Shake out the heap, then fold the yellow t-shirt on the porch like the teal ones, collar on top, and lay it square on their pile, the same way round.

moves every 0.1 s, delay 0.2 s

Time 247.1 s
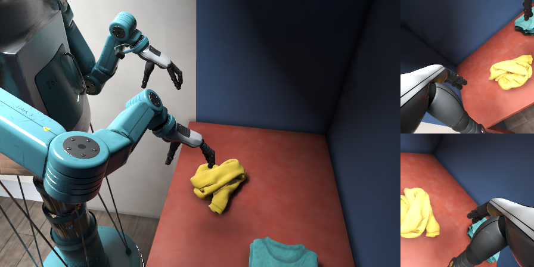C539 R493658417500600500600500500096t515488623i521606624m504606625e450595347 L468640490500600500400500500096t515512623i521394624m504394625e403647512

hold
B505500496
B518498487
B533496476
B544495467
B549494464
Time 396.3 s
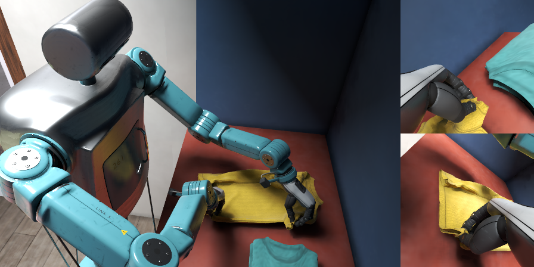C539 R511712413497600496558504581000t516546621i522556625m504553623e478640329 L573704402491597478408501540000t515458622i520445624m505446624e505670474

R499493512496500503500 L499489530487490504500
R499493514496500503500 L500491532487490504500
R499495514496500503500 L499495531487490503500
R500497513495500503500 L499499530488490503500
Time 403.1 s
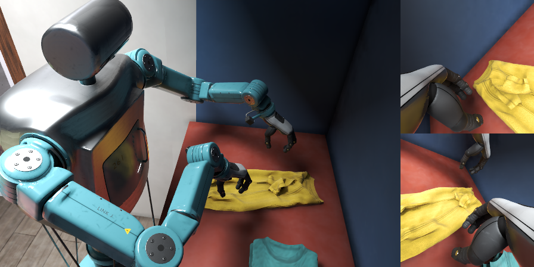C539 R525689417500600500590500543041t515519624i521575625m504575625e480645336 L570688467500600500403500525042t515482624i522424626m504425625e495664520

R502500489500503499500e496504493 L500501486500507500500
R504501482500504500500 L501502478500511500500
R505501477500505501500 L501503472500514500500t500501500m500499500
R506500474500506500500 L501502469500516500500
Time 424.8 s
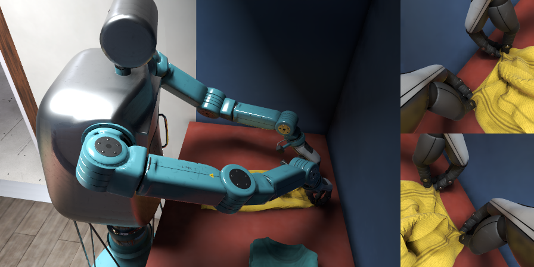C539 R598717430498600500594501534000t516545621i521558625m503554624e520647381 L597717462497600501406497533000t516454621i521441625m505447623e511665501

hold
Li497527487
R499502500 L500501500
R498498500500499499500 L499497500500500499500
R497492500 L497492500500500498500t503472483
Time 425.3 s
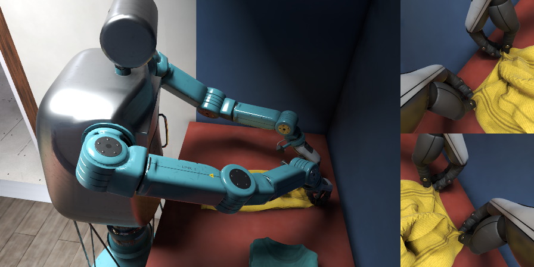C539 R598717430499600500594501533000t517545621i523557625m506554625e520647381 L597717462497600501406497533000t517454621i522442626m503448622e511665501

R494485499500499498500 L495485501499500497500i497528486
R491480500501498497500m499488494 L493480500498500496500
R489480499502498497500 L490480500498500496500
R488480499502498497500 L488481500499500496500
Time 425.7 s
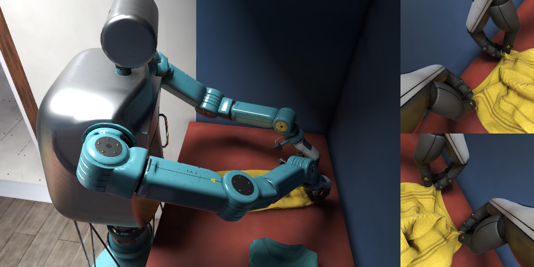C539 R597712430501600500594499535000t517545621i523557626m505554625e521646375 L596712462501600500406501533000t517454621i522442626m503449622e510667503

R487481500501497497500i497473487 L487482501499500497500
R486482500501497497500 L486482500499500497500
R485483500501498497500 L485483500499500497500
R484483499502499497500t504530483 L484483500499500497500
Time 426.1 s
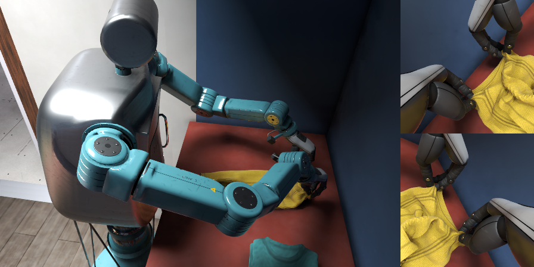C539 R591704430506600502592493538000t516545621i521557626m503552624e521644364 L591704462506600498406507533000t517454621i522442626m503449622e506670509

R484484500502498497500 L484484500499500497500
R484485499501498498500i498472486 L484485500498500497500e492502512
R487488500501499498500m502490495 L486489500
R490491500501499498500 L490492500499500499500
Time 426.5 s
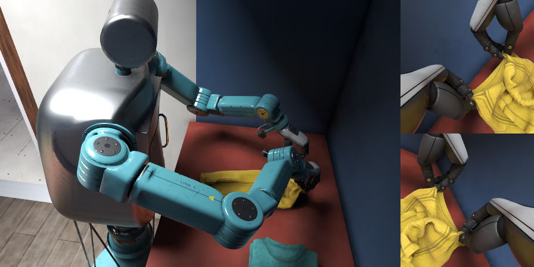C539 R585697429511599505591488540000t516546622i521558626m503552624e520642356 L584697462512599496406512533000t517454621i522442626m503449622e501672513

R494496500 L495496500
Rt503530482m501489494
hold
L500500500
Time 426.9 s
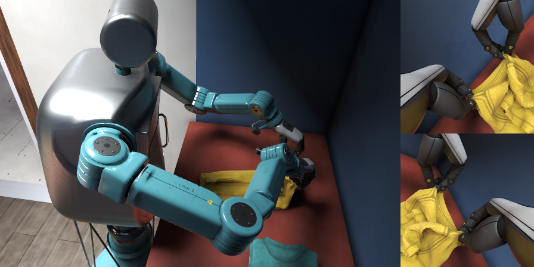C539 R581694429513599506590485541000t517546622i522557626m504552624e519641352 L581694462513599495406514532000t517454621i522442626m503449622e499673517

hold
hold
hold
R500500501
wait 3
R498497500 L498496500
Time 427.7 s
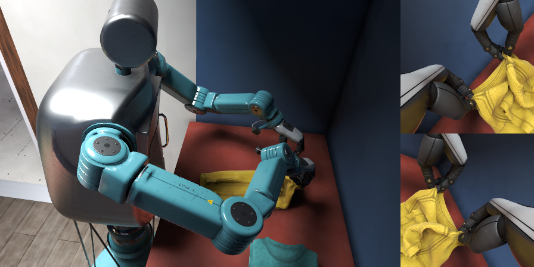C539 R581694430513599506590486541000t517546622i523557626m505552624e519641352 L581694462513599495406514532000t517454621i522442626m503449622e499673517

R495492500500500501500 L495492500
R491487500 L491487500
R488484500499500501500 L488485500501500501500
R487483500 L487483500
R488483499 L488483500
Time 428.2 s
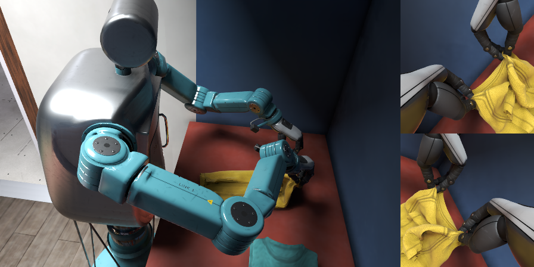C539 R579691430512599506590486541000t517546622i523557626m505552624e519640351 L579691462513599495406514532000t517454621i522442626m503449622e499673517

R491487499500500501500 L491487500500500501500
R493490500 L493491500
L496495500
L499498500
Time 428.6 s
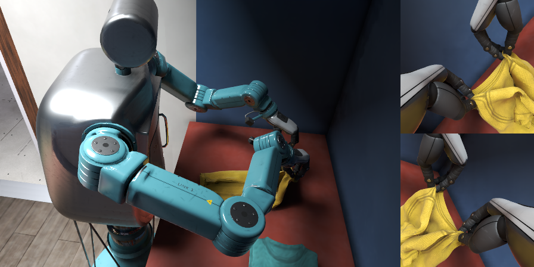C539 R575684429512599505590487541000t517546622i523557626m505552624e519637348 L574684462512599496406513532000t517454621i522442626m503449622e500672518

R500500500
hold
hold
B493500500
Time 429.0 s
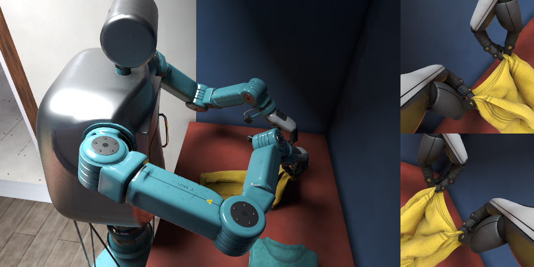C539 R573683429511599505590488541000t517546622i523557626m505552624e520636348 L573683462512599496406513532000t517454621i522442626m503449622e500671519

B481499500
B466499500
B454498500
B446498500
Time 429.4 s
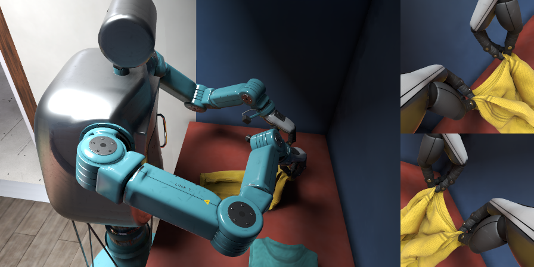C539 R570683429511599505590488541000t517546622i523557626m505552624e516636348 L570683462511599496406512533000t517454621i522442626m503449622e496671518

B444498500
B448498500
B456498500
B467499500
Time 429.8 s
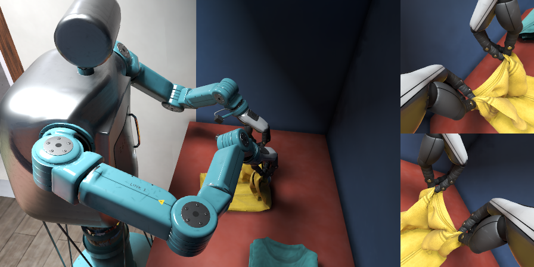C539 R550683429511599505590488542000t517546622i523557626m505552624e493636347 L550683461512599496406512533000t517454621i522442626m503449622e474671518

B482500500
hold
hold
hold
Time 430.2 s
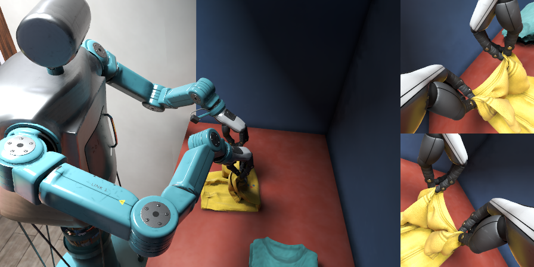C539 R531682429512599505590487541000t517546622i523557626m505552624e478636347 L530682461512599496406513533000t517454621i522442626m503449622e458671518

hold
hold
hold
hold
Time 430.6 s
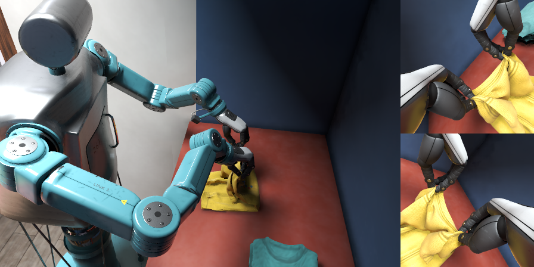C539 R532683429511599505590488541000t517546622i523557626m505552624e478636347 L532683461512599496406512533000t517454621i522442626m503449622e459671518

hold
R496503500 L496503500
R492506499500499501500 L492506501500500501500
R487510498499498502500 L487510502
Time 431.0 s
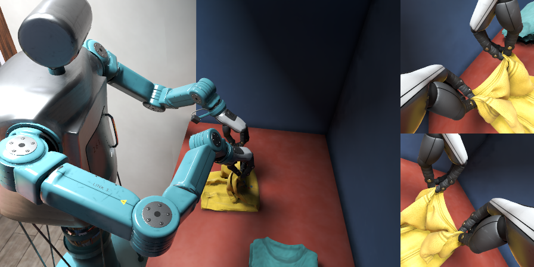C539 R532683429511599505590488541000t517546622i523557626m505552624e478636347 L532683461512599496406512533000t517454621i522442626m503449622e459671518

R484512498 L484513502501500502500
R482515498499498501500 L482515501
R483516498499498502500 L483515501501500502500
R483516498 L484516501
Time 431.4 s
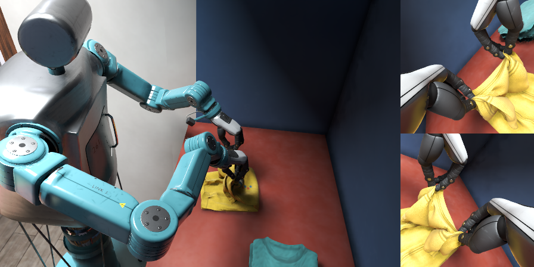C539 R527686428509599505590489543000t517546622i523557626m505552624e477638345 L526686462510599496406511533000t517454621i522442626m503449622e455674520

R484516498499499501500 L484516501501500501500
R484517498499499501500 L484517501501500501500
R485517499500499501500 L485517500
R485518499500499502500 L486518500500500501500
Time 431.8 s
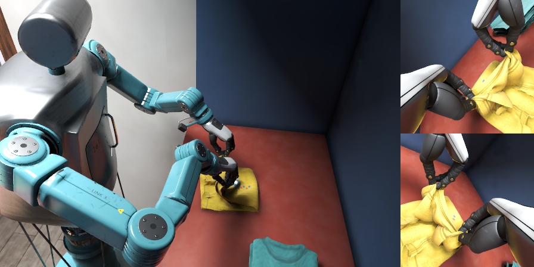C539 R521692428508600504589491545000t517546622i523557626m505552624e475641343 L520692462508600497406509533000t517454621i522442626m503449622e449677522

R486518498 L486519500500500502500
R487519498499499501500 L487519501
R489519499499499501500 L489519501501500501500
R491516500499499501500 L491516500501500501500
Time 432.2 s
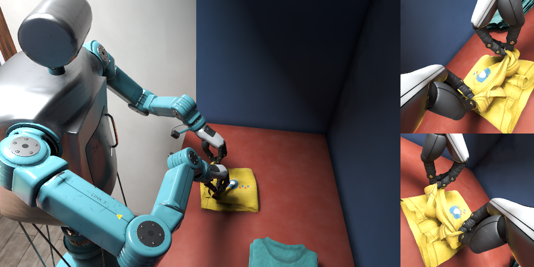C539 R513701427506600503588493546000t517546622i523557626m505552624e473646342 L513701462507600497406507533000t517454621i522442626m503449622e442680523

R494512499500499501500 L494512500
R496506499 L497506500
hold
R500500500 L500500501
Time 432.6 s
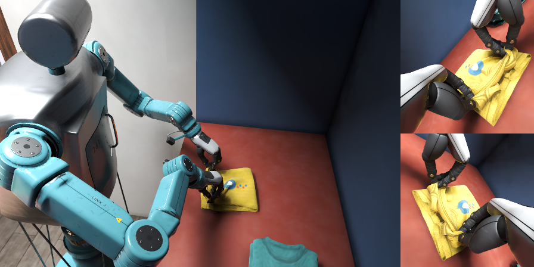C539 R509707427504600503588495548000t517546622i523557626m505552624e471649342 L509707462505600498406505533000t517454621i522442626m503449622e438681524

hold
hold
L500500500
hold
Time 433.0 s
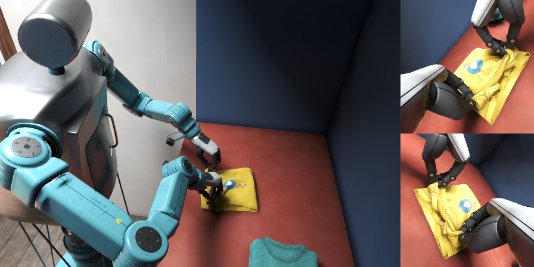C539 R509708427504600503588495548000t517546622i523557626m505552624e471649342 L509708462505600498406505533000t517454621i522442626m503449622e438681524

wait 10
R497503500 L497504500
R493507500 L493507500
R491509500 L491509500
R491509499 L492509500
R493508499 L493508500
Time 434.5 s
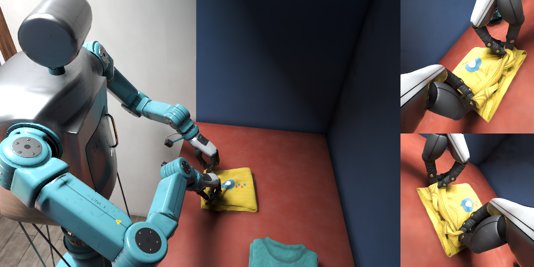C539 R508709427504600503588495548000t517546622i523557626m505552624e470650342 L507709462505600498406506533000t517454621i522442626m503449622e436682524

R494507499t503530483 L494506501t503472484i497527487m501507497
R495504499t502522489i497478490m500493496 L495504501t502480490i498522491m501504499
R496501499t499505498i498490496m500500499 L496502501t499497498i498509496m501498501
R496501498t498489502i499502499m500508501 L496501501t499512502i500499499m501491502
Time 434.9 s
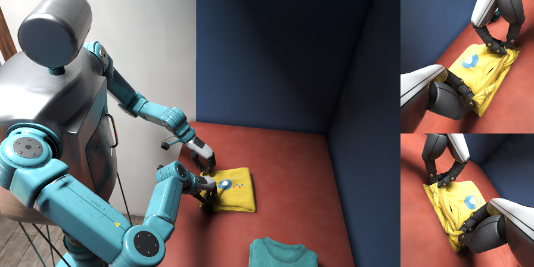C539 R504713426504600503588495548000t517546622i523558626m505552624e469653342 L504713462505600498406506533000t517454621i522442626m504449623e433683525

R496501498t498490503i499499499m500505501 L497500502t499511503i503501500m500493503
R497500499t498484502i499505499m500510500 L497500502t499517503i502494500m500488502
R497500499t499493501i500503500m500503500 L497500501t500508501i501496500m500495501
R497500499t500492500i500508500m500507500 L497500501t500508500i500492500m500493500
